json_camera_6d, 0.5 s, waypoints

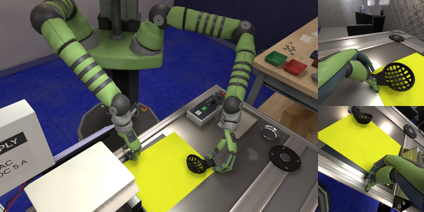R -135 181 975, -33 48 81, 62 76 -20, 19, tips 15 28 147, 23 62 144, 6 62 144. L 221 234 972, -56 75 35, -48 -63 61, 45, tips 15 -11 146, 23 -71 144, 6 -71 144. Camera 1625, 8 -72 -68
{"right": {"position": [-0.135, 0.181, 0.975], "rotation": [0.715, -0.433, 0.549, 0.616, 0.761, -0.202], "gripper": 0.019, "thumb": [0.015, 0.028, 0.147], "index": [0.023, 0.062, 0.144], "middle": [0.006, 0.062, 0.144]}, "left": {"position": [0.221, 0.234, 0.972], "rotation": [-0.679, -0.177, -0.713, -0.475, -0.634, 0.610], "gripper": 0.045, "thumb": [0.015, -0.011, 0.146], "index": [0.023, -0.071, 0.144], "middle": [0.006, -0.071, 0.144]}}

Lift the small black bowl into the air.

{"right": {"position": [-0.132, 0.183, 0.972], "rotation": [0.715, -0.433, 0.548, 0.616, 0.761, -0.203], "gripper": 0.011, "thumb": [0.015, 0.034, 0.146], "index": [0.023, 0.061, 0.144], "middle": [0.006, 0.060, 0.143]}, "left": {"position": [0.221, 0.234, 0.972], "rotation": [-0.679, -0.177, -0.713, -0.475, -0.634, 0.610], "gripper": 0.031, "thumb": [0.015, -0.016, 0.146], "index": [0.023, -0.061, 0.144], "middle": [0.006, -0.063, 0.144]}}
